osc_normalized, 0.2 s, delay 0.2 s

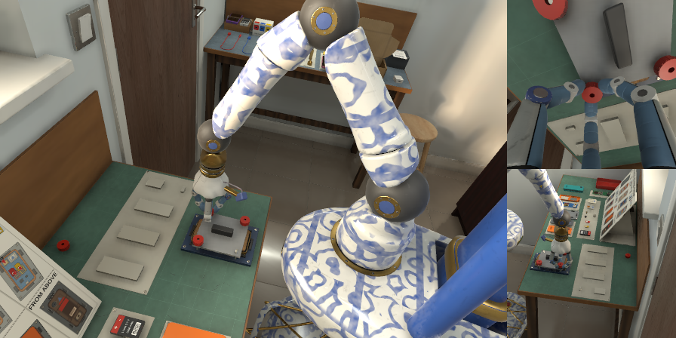R 450 -10 49, 1 0 -100, 65 76 0, 20, tips 0 -17 146, 17 9 146, -16 8 146. Base. Camera 213 526 737, 18 -72 -66, -93 -35 13

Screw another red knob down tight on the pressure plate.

[0.004, 0.001, 0.000, 0.002, -0.003, -0.629, 0.93, 0.000, 0.000, 0.000, 0.000, 0.000, 0.000, 0.000, 0.000, 0.000, 0.000, 0.000, 0.000]
